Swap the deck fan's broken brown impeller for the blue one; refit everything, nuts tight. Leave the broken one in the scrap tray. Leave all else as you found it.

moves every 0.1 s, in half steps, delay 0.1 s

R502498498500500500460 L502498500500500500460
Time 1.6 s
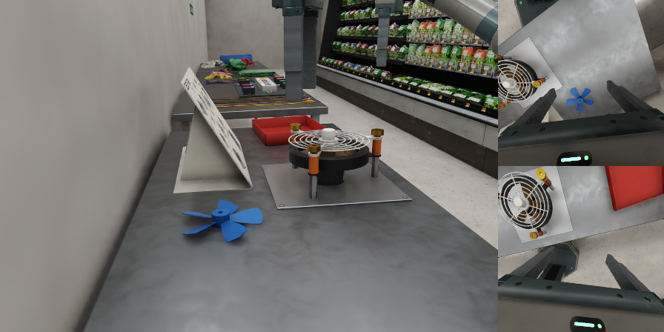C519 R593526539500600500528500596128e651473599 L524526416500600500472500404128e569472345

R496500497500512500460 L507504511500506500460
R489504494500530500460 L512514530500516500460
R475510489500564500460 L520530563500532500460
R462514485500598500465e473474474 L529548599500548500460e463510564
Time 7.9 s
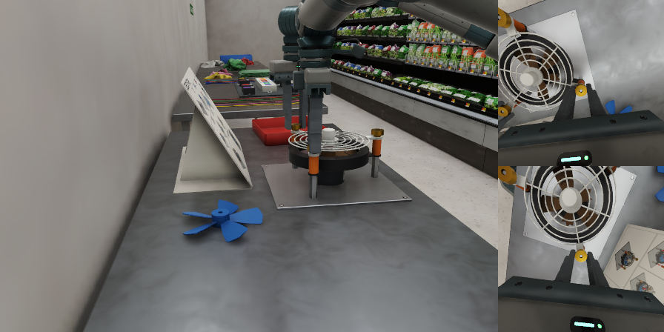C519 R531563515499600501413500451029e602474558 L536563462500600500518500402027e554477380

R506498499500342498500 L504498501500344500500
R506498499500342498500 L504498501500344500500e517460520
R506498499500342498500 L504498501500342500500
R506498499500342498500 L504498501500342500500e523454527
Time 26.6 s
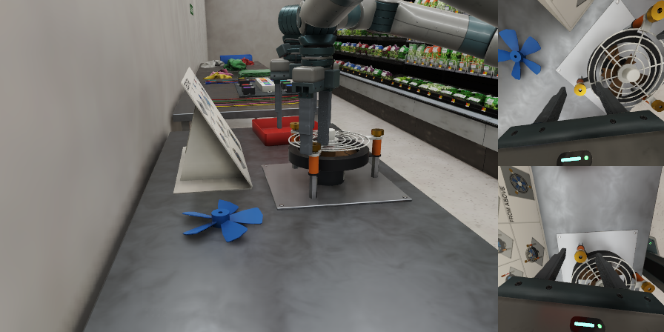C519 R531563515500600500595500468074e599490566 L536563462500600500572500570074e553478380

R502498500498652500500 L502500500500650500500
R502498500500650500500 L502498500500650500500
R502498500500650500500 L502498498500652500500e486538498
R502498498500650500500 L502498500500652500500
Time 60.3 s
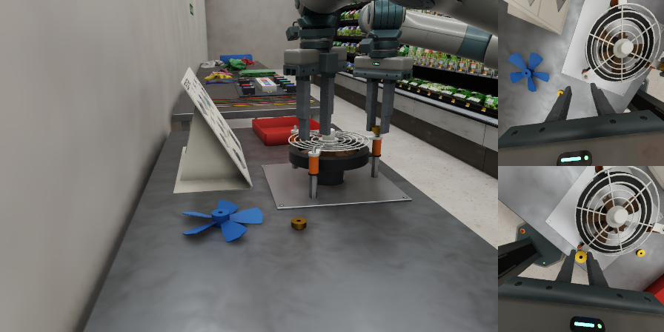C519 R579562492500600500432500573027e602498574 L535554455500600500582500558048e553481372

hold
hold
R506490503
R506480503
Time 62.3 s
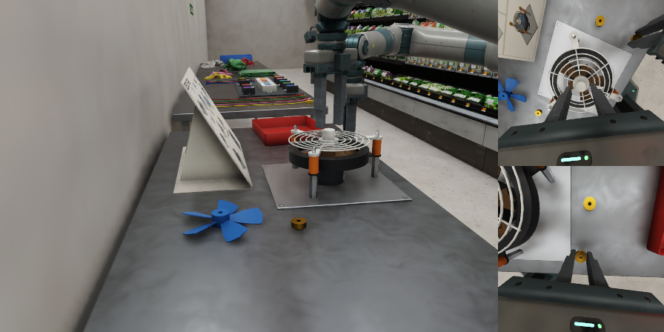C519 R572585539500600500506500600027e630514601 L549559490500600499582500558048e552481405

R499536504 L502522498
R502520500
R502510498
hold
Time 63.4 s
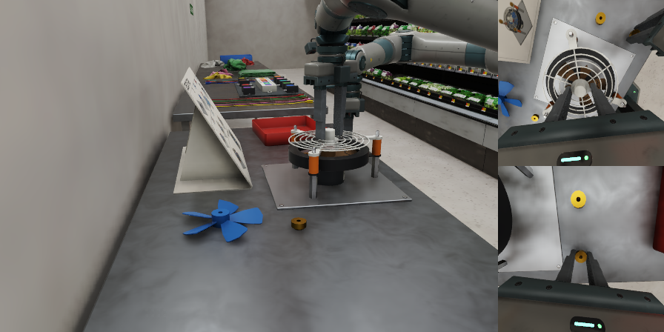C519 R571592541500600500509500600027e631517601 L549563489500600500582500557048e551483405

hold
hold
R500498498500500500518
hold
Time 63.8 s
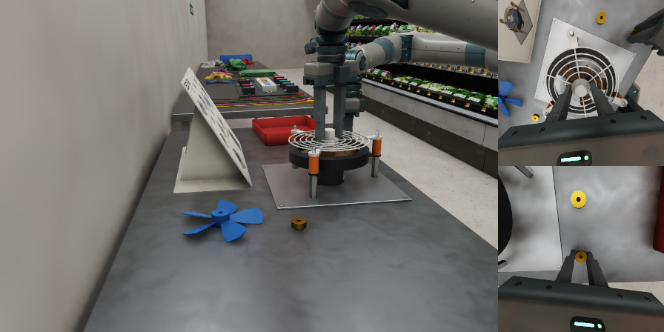C519 R571592541500600500509500600045e631517601 L549563489500600500582500557048e551483405

hold
hold
R502488498
R502468498 L501500496
R502432498500512500500
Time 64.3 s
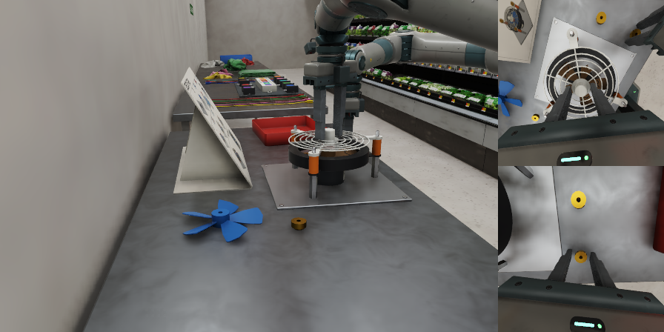C519 R571591541500600500509500600045e631516601 L549563489500600500582500557048e551483405

R502394498500534500500
R503364496500556500493e501428492 L501500496
R503352496500572500500e500418488
R503364496500572498500
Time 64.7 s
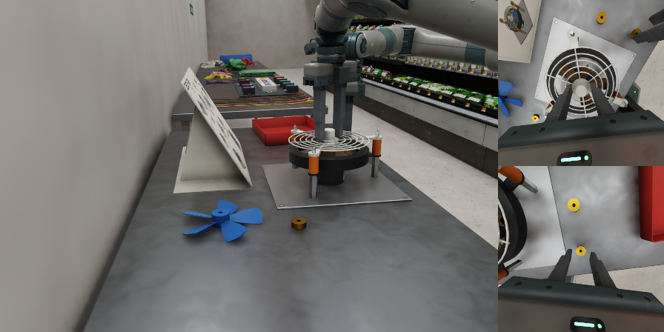C519 R571574541499600500529500596038e632506601 L549564489500600500582500557048e551483405

R501392496500558498500
R500430498500538500500 L500498498500500500460
R502462498500520500500 L500498498500500500460
L502498498500500500466
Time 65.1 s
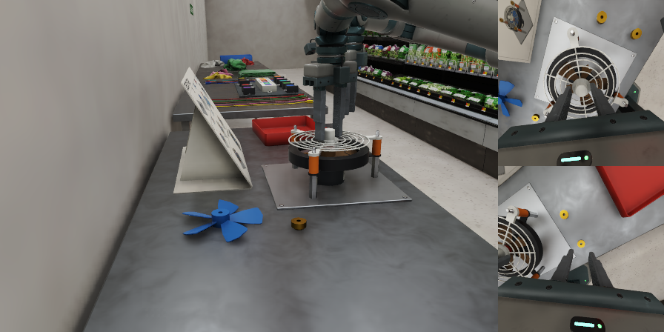C519 R571558541500600500557500582038e632499600 L549564489500600500582500557029e551483405

L500498498
L500494498
L500484498
L500470498
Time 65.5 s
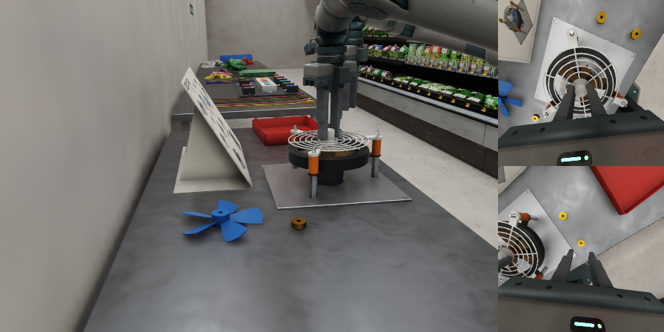C519 R571556541500600500559500581038e632498600 L549564489500600500582500557029e551483405

L500458498
L501448494
L500442488
L494442469
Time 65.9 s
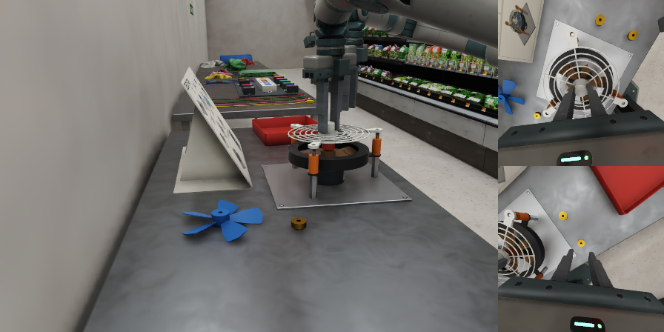C519 R571557541500600500559500581038e632498600 L549557489500600500582500557029e552479404

L484454441
L472468407
R501498496 L464484376
L459498355e502510365
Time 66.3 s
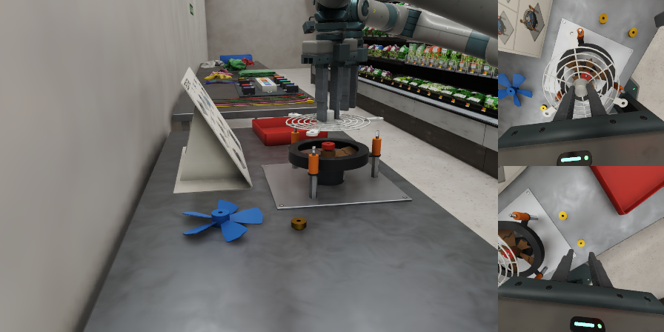C519 R571557541500600500559500581038e632498600 L546550479500600500582500557029e552478391

L456506343e509516358
L455508341e515522357
L453508338e521528358
L453510340e526532362
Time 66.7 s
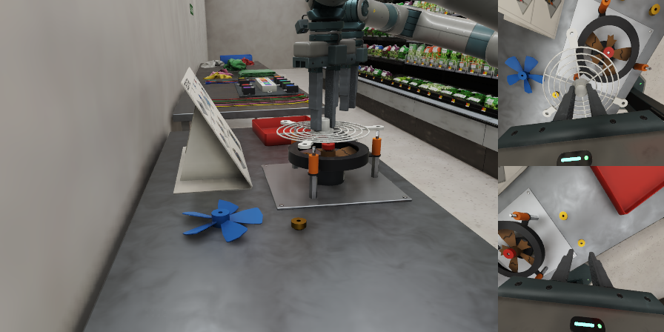C519 R571557541500600500559500581038e632498600 L538551454500600500582500557029e555480367

L453514340e532538369
L455522341500498502500e537542374
L456534343e540550380
L456546347e541554392
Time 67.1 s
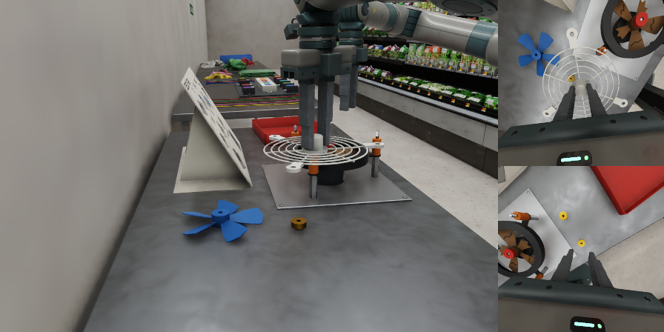C519 R571557541500600500559500581038e632498600 L531554428500600501582500557029e562487345

L457560351e541558403
L457568355e542558411
L459572357e543558419
L460576360e544556425
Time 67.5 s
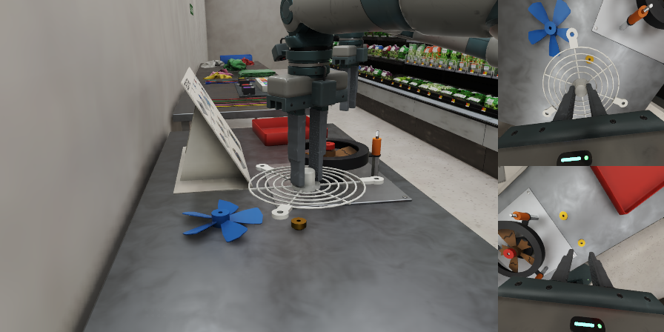C519 R571556540500600500559500581038e632498600 L523564403500600501582500557029e569497328

L460578360
L465580372
L470582395
L479576429
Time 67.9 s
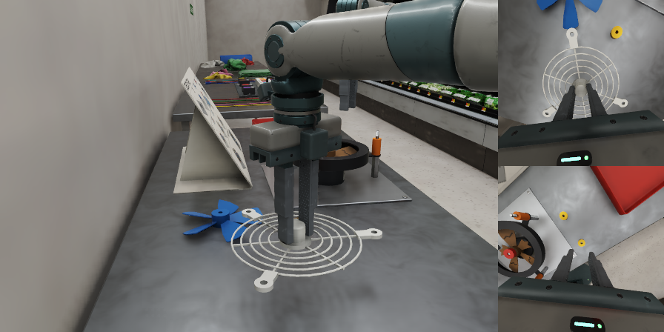C519 R571556540500600500559500581038e632498600 L517578381500600501582499558029e577506318

L489564462
L498546486
L503528496
L502516500
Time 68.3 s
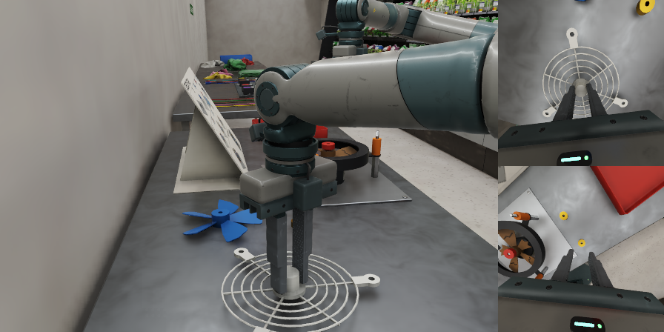C519 R571557540500600500559500581038e632498600 L515588374500600501582500558029e578510316

hold
hold
hold
hold
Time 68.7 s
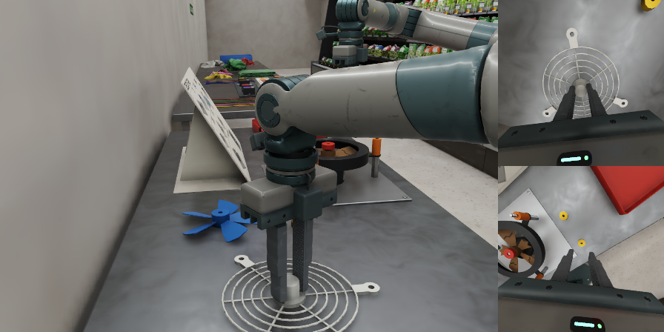C519 R571556540500600500559500581038e632498600 L515590374499600501582500558029e578510316

hold
L504496503
L503496504
hold
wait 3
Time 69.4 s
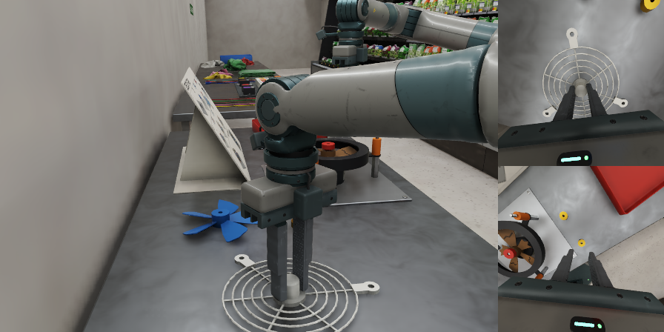C519 R571556540500600500559500581038e632498600 L515590374499600501582500558029e577510316

L502496502500500500518
hold
hold
hold
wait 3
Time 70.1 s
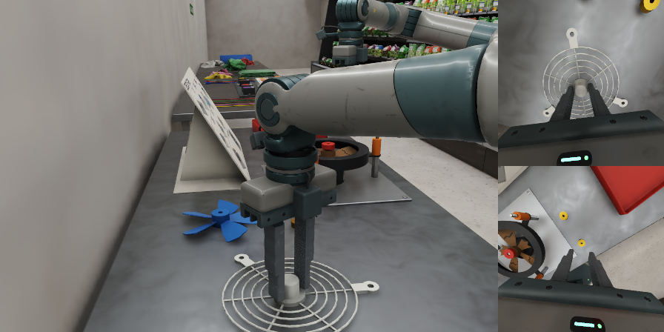C519 R571556540500600500559500581038e632498600 L515590375499600501582500558047e577510316

hold
R495498495 L504490501
R478496485 L504472501
R448494467 L503450504500502500500e499478504
R414492446 L504432515500504500500
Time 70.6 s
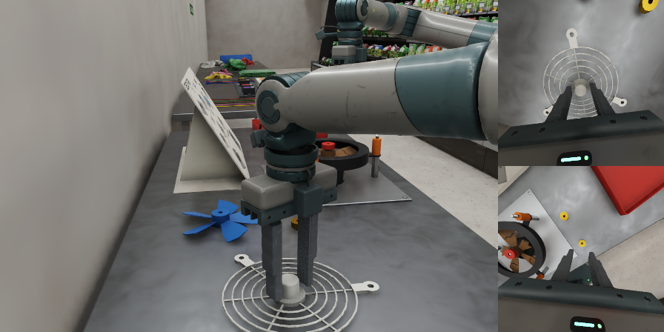C519 R569556539500600500559500581038e629498597 L515588375499600501582500558047e578509316

R384490428 L511426540500510500492
R368488418e381484397 L522428578498518500500
R362490413 L531436613498526500500
R366496416 L538444638498532500500
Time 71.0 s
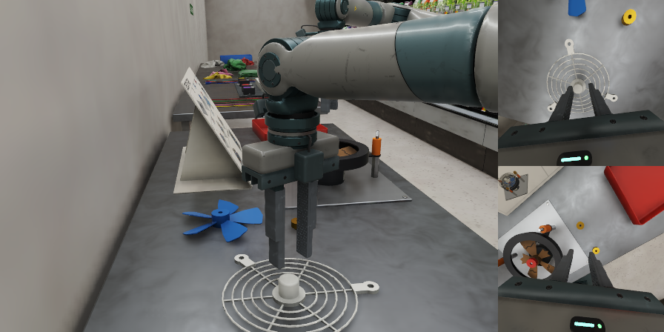C519 R551555527501600500559500581038e611496582 L517576382499600500585500552039e574503321

R384514428 L541450649500536500500e442454585
R420538449 L542452653500536500500
R453562472 L544454653500536500500
R481580489 L544454655500536498500
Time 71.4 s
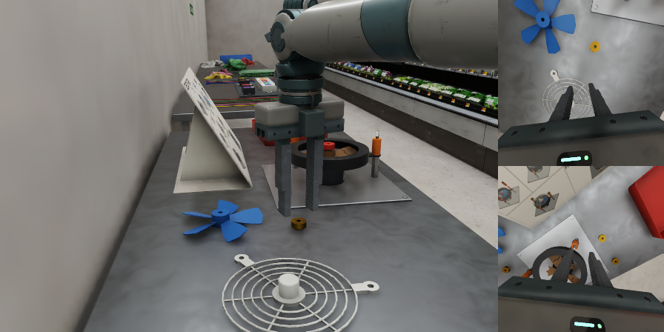C519 R533558516501600500559499581038e598498568 L522568406499600500594501534039e565496335

R494580497 L544454655500536498500
R500564500 L544456655502536498500e452464621
R502542500 L542458653502536500500e457464627
L542456653502536500500e464462630
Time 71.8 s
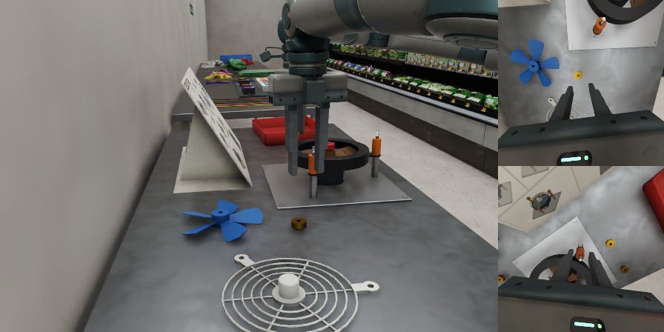C519 R531570515500600500559500581038e597505569 L529561432500600500599500514039e556489354

L541462647500534500500
L539476634500532500500
L532502607500526500500
L521534569502518500500
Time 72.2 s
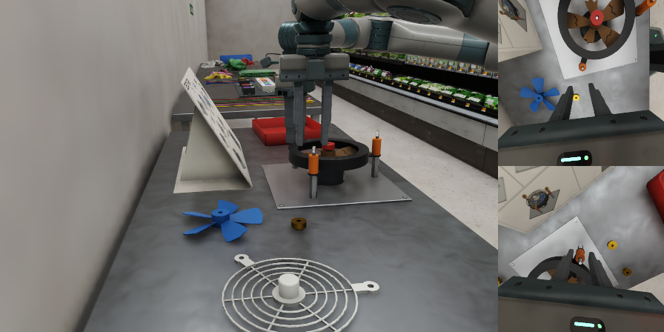C519 R531572515500600500559500581038e597505569 L534556455500600499600500495039e551485374

L511560536
L506574513
L503572504
L502556500
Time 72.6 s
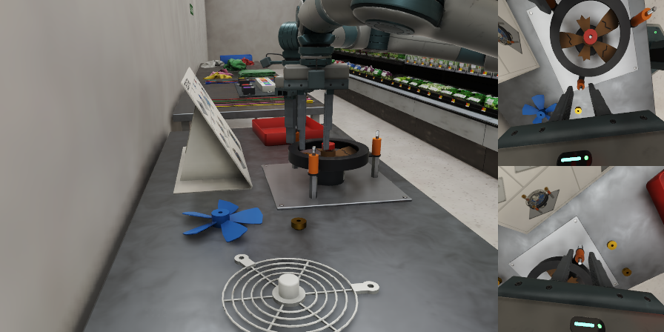C519 R531572515500600500559500581038e597505569 L536566462500600500599500489039e549491378

L502536500
hold
L502506500e499500506
hold
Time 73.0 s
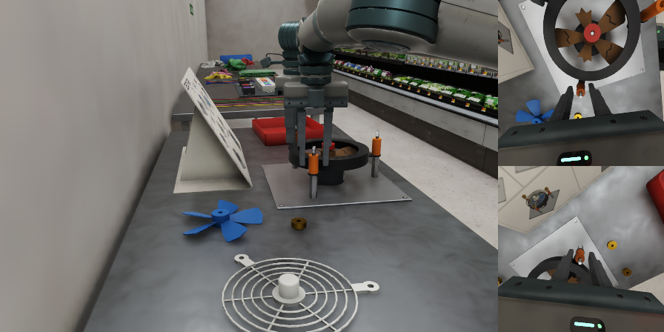C519 R531572515500600500559500581038e597505569 L536572462500600500599500489039e548494378

hold
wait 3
L502498498
L503498496
hold
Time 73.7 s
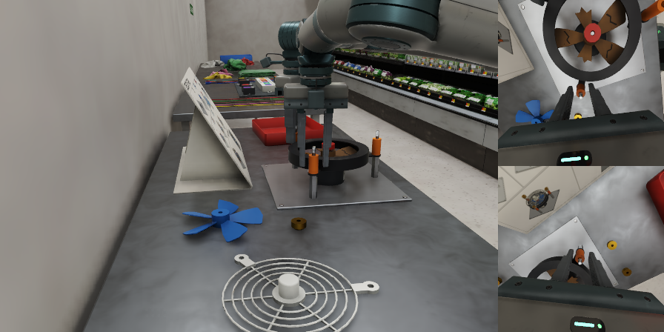C519 R531572515500600500559500581038e597505569 L536572462500600500599500489039e548493378

hold
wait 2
R500498498
R501498496
hold
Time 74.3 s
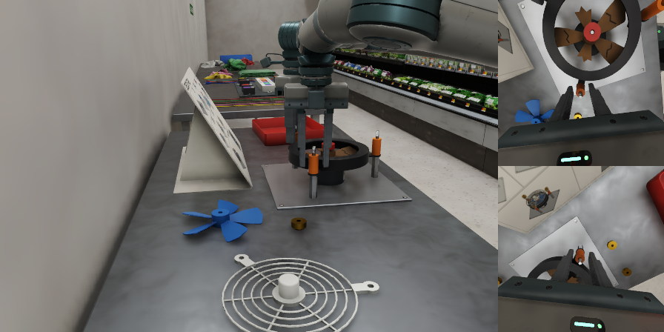C519 R531572515500600500559500581038e597505569 L536572462500600500599500489039e548493378

R500498498500500500462 L502498500500500500461
hold
hold
hold
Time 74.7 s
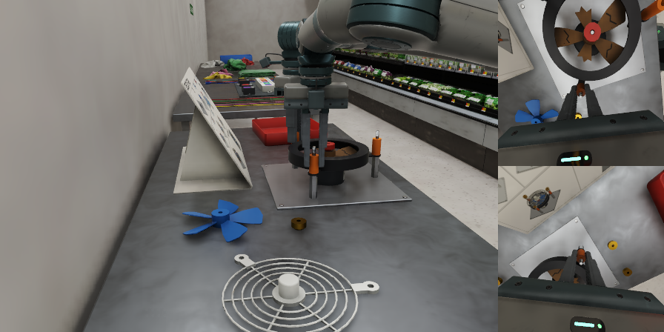C519 R531572514500600500559500581020e597505569 L536572462500600500599500489019e548493378

hold
R502488498 L502490498
R502478498 L502478498
R502464498 L502464498
R502454498 L502454500
R502440500 L502442500
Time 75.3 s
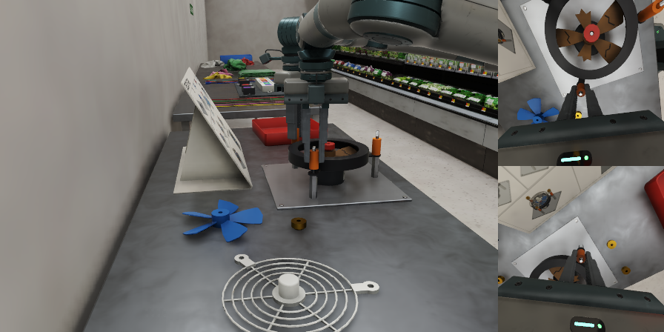C519 R531568514500600500559500581020e597503568 L536568462500600500599500489019e549491378

R502428500 L502430500
R502416500 L500416498
R501414504502498500500e502452484 L501414494
R499438522502494500500 L495438479
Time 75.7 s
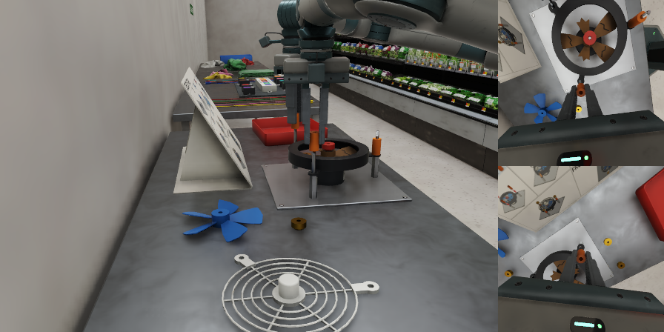C519 R531555515500600500559500581020e598496567 L536555461500600500599500489019e551485377

R494476544500488500500 L489476460
R489528569500480500500 L476526436500502500500
R485570585500476500500 L470570419e499546435
R485610585500476500500 L470608419e497562433
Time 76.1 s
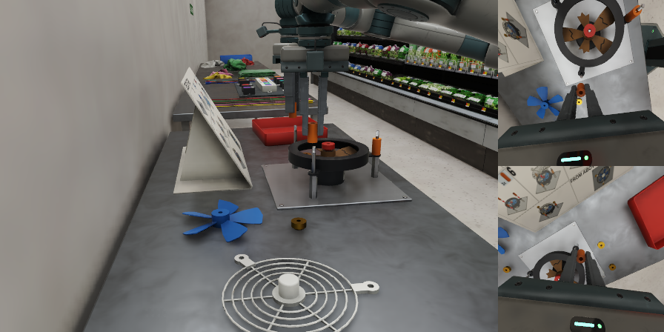C519 R529556524500600500551500586020e600498570 L533556453500600500599500489019e552487370

R488632573500480500500 L475632430498502500500e493572445
R493636554502486500500 L483634449e491574462
R495626536502490502500 L491626464e489572480
R499598520 L497598479e491554489
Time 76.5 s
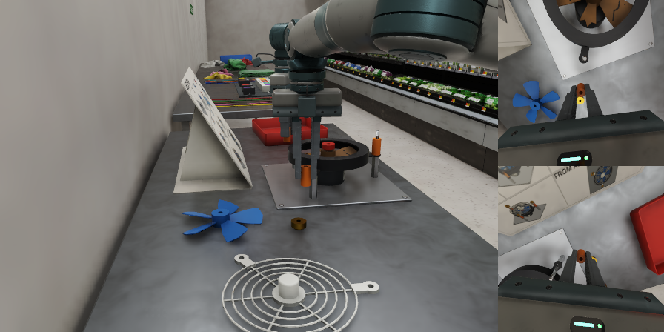C519 R527578534500600500543500590020e601510575 L529578443500600500599500488019e551498362

R501570510 L501570490
R504542503500498500500 L503544496
R502526500 L502526500
hold
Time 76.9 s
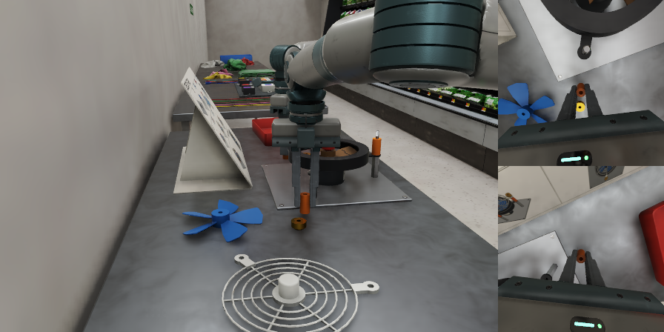C519 R527588535500600500541500591020e601515576 L529588442500600499599500488019e550503361

R502506500
hold
L502498500
hold
hold
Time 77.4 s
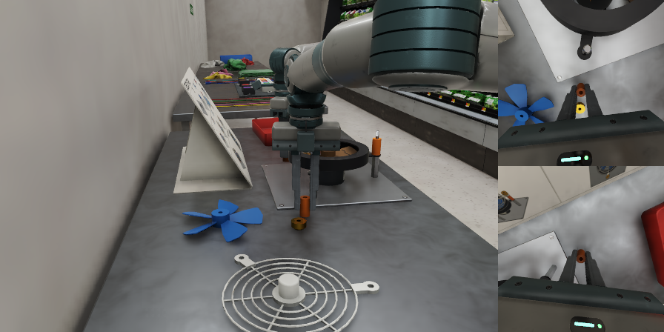C519 R527589535500600500541500591020e601515576 L529588442500600500599500488019e550504361

R502498500500500500518 L502498500502500500519
hold
hold
hold
R502488498 L502488498
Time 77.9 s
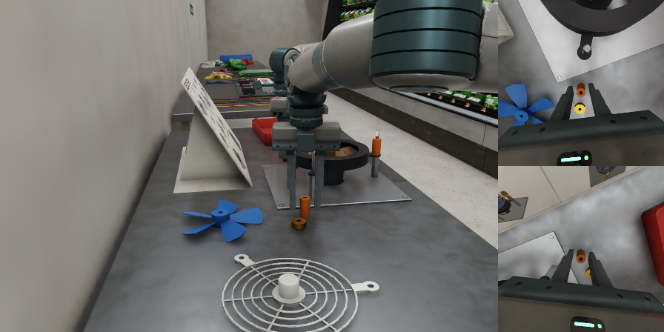C519 R526589535500600500541500591038e601516576 L529588442500600500599500488038e550504361

R502470498 L502470498
R506438497 L502436502500496500500
R511402491 L503400508500488500500
R525378481500498500500 L505374521500470500500e509430523
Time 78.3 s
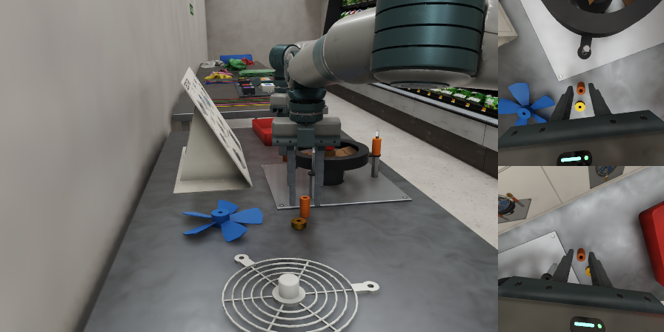C519 R527583535500600500541500591038e602511576 L529583442500600501599500489038e551500360

R543370465500496500500 L507364539500448500500
R561384452500494500500 L507380553500430500500
R572408443500494500500e517448506 L508408562498418500500
R584436432500492500500e515460506 L508442560498420500500
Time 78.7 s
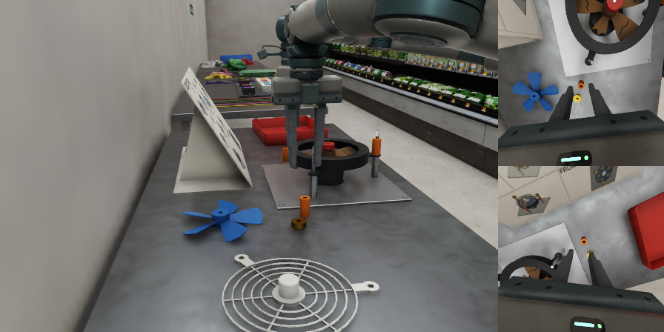C519 R534563529499600500539500592038e605501577 L529562448500600501598500518038e552488367

R598458418498490498500e515466506 L507468551500430500500
R611472406498488498500 L505484535500450500500
R621480397498488498500 L504492519502472500500
R627484394500488498500
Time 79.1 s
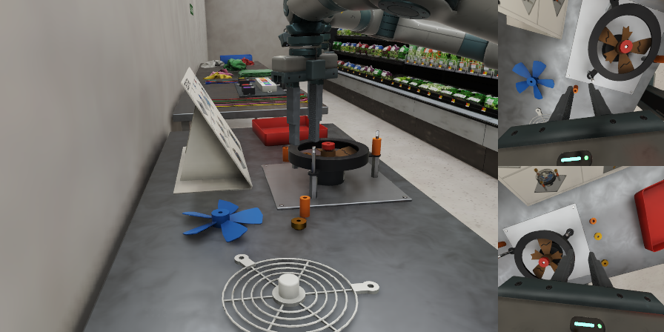C519 R549556516499600500534500594038e607495578 L530557456500600500585500553038e552483375

R627488394500488498500
R622494399500488498500e487478478
R611506408498488498500e481484473
R588528429
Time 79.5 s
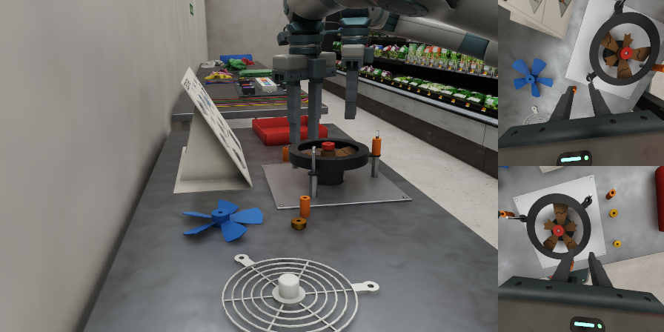C519 R569554500499600501527499596038e606491575 L530556457500600500583500555038e552483374

R557552453498494498500
R529570476
R513580490
R507572495
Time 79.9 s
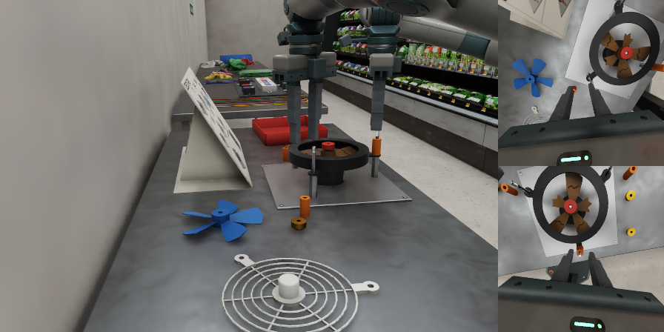C519 R578563493500600501524499597038e603496573 L530557457500600500584500555038e552483374

R504556497 L502498500
R504534499
hold
hold
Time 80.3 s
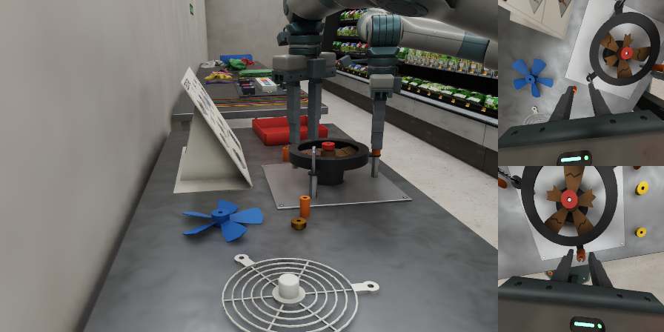C519 R579572492500600500524500597038e601501573 L530557457500600500584500555038e552483374

hold
hold
hold
R502498500500500500462
hold
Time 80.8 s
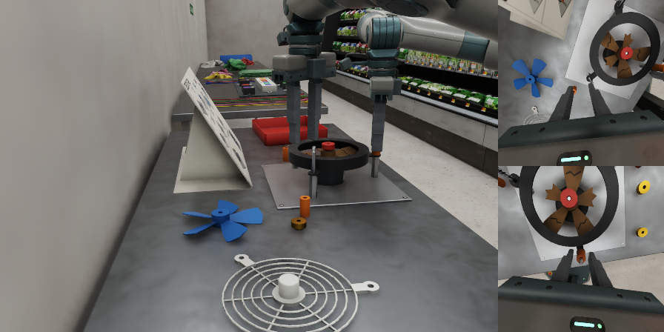C519 R579572492500600500524500597036e601501573 L530557457500600500584500555038e552483374

hold
hold
R502494498 L503498510
R502484498 L504500529
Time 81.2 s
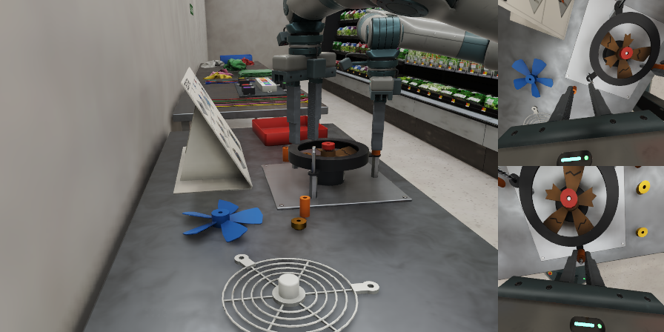C519 R579572492500600500524500597019e601501573 L530557457500600500584500555038e552483375

R502470500e506478501 L508504560
R502458500 L510510594
R502446500 L510522604
R502436500 L510540590
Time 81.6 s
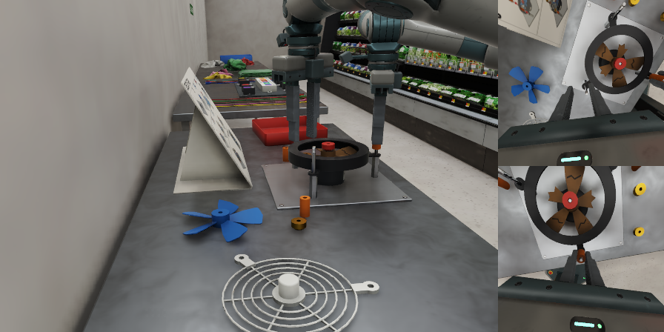C519 R579566492500600500524500597019e602497573 L531558470500600500584500555038e550484387

R502424500500502500500 L508560562
R502414500500508500500 L506574531
R501422506500526500500 L502572512e489536521
R502446516500554500500e525458509 L504558503
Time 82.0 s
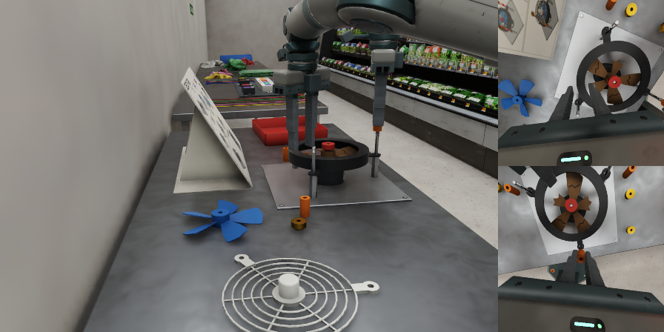C519 R579554493500600500529500596019e605489573 L531569477500600500583500555038e548490395

R501476526500586500500e530466518 L502536500
R501502538500618500500e533476525
R500522544500638500500e534484529
R502532549500648500500e536490533
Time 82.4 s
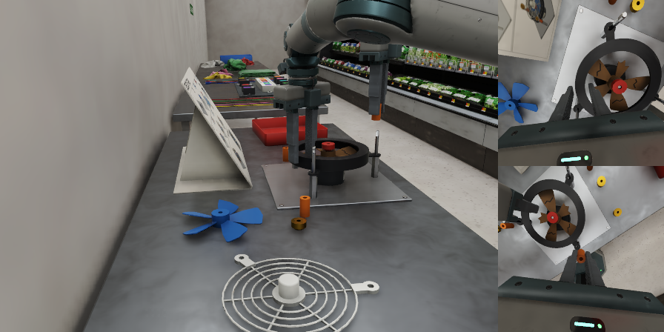C519 R579552498500600500577500564019e610484576 L531574478500600500584500555038e548491395

R502544549500652502500e534496533
R502556549500652502500e530504530
R502574549500654500500e523516527
R500592548500654500500e516528528
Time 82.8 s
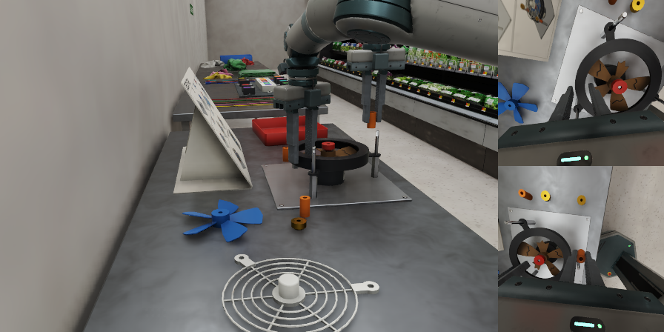C519 R578561506500600500599500483019e615484582 L531574478500600500584500555038e548492395

R500604544500644500500e509540525
R501610538500626502500e503548523
R502600529502594502500e496548516
R502580516500558500500e491540507
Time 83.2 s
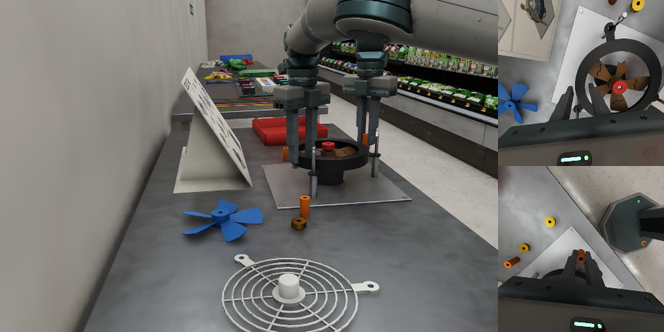C519 R578579513500600500562500421019e616491586 L531574478500600500584500555038e548491395

R503556508e490532501
R502536502500510500500e492524501
R502520500
hold
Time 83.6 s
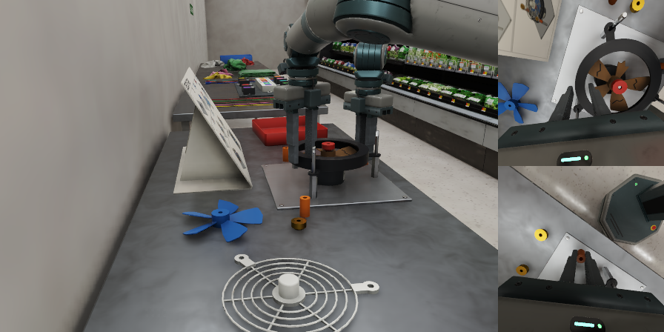C519 R578587514500600500551500414019e615495586 L531574478500600500584500555038e548491395

hold
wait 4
R501498496
hold
hold
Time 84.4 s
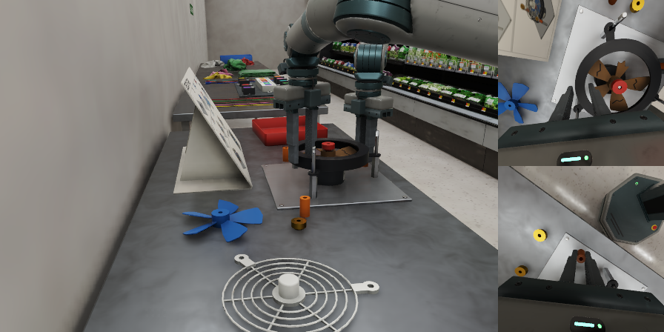C519 R578587514500600500552500414019e615495586 L531574478500600500584500555038e548491395

hold
hold
R502498498500500500519
hold
hold
